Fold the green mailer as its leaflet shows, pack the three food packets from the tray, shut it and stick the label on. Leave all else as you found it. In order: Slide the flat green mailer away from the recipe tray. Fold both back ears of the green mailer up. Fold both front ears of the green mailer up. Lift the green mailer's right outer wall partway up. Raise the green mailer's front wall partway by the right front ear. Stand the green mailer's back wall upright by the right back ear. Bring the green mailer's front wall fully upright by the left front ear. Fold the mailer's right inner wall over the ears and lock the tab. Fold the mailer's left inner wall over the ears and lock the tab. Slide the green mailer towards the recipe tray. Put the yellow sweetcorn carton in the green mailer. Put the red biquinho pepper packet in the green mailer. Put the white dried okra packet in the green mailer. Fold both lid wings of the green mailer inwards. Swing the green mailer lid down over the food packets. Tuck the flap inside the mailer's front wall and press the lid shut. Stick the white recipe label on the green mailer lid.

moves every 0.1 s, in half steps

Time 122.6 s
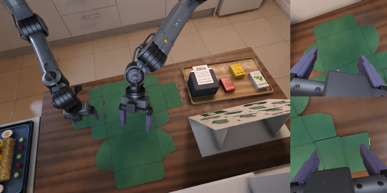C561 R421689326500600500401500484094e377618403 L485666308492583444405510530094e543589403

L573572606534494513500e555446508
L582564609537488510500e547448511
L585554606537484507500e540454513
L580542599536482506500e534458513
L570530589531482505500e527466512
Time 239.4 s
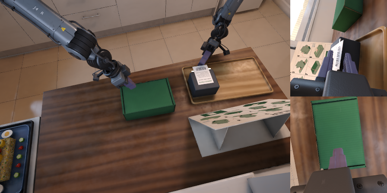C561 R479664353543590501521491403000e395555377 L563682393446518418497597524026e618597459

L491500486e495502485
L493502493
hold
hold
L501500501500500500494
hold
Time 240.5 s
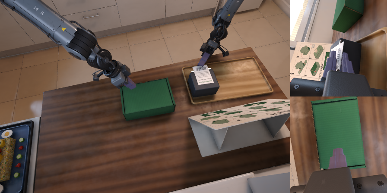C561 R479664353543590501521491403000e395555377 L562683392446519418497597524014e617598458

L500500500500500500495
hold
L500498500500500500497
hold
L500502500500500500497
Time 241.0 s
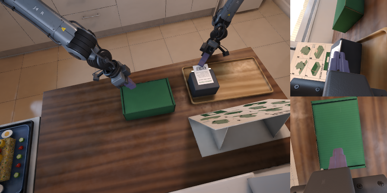C561 R479664353543590501521491403000e395555377 L562682392446518418497597523000e617598457

hold
hold
hold
hold
L500492500
R499500499 L500476500
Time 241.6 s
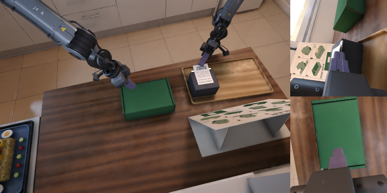C561 R479664353543590501521491403000e395555377 L562681392446518418497597523000e618597458

R497502494 L500440500
R492502488 L492414500
R491504486500502500500 L464422486
R490504485 L430450473501498501500e503488476
R487504485 L405478467e476520464
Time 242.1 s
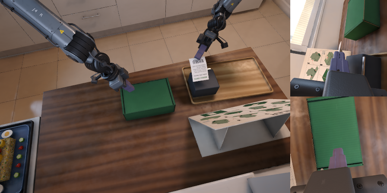C561 R477665349543590501520491402000e395555377 L551664388447519417496597524000e627587455

R490502485 L400498464
R491504486500502500500 L401504463
R491504486 L401506463500498500500
R490504488 L401506463e438544464
R490502485 L400506464e434540463
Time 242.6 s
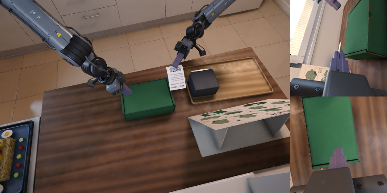C561 R474666345543590500519491402000e395555377 L524665377448518417496597524000e613598445

R490502485500502500500 L401504463500498500500e431538469
R491504486 L401504463e428538471
R490506488 L400504464e424534473
R490504485500502500500 L400504464501498499500e418530476
R491502486 L400504464e414526478
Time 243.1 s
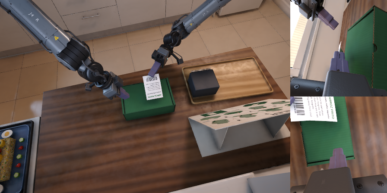C561 R472667341543590500518492402000e396556377 L496666367449519416496597524000e592608437

R491502486 L407506468e417522480
R494502492 L445504479e449512488
L484500493500500500500
hold
hold
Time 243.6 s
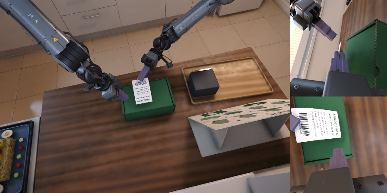C561 R471667340543590500518492402000e396556377 L486667363449519416496597524000e580611434

L499516501
R506502500 L501532501
R530510506 L500536503
R557518509 L501536501
R568524512 L501532499
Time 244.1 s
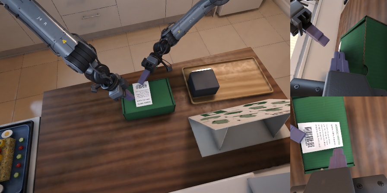C561 R479670341543590500518492402000e400558375 L486675363449518416496597524000e576613437

R564532513 L503526500
R551544509e548532490 L500514500
R537554507e546534494
R519544504e530528500 L500502500
R504528501e514518502
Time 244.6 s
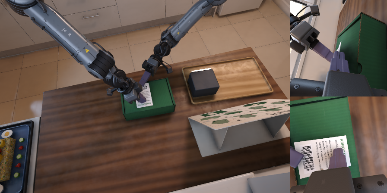C561 R489681344543590500517492402000e412567373 L486678363449519416496597524000e573614438

R497518500e506510503 L499500501
R499512499e503506503
Re501504501
L500500503500500500515
hold
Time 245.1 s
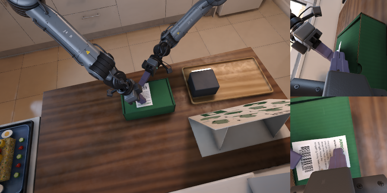C561 R489683343543590500518492402000e413568374 L486678363449519416496597524000e573614438

hold
hold
hold
hold
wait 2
L500498511
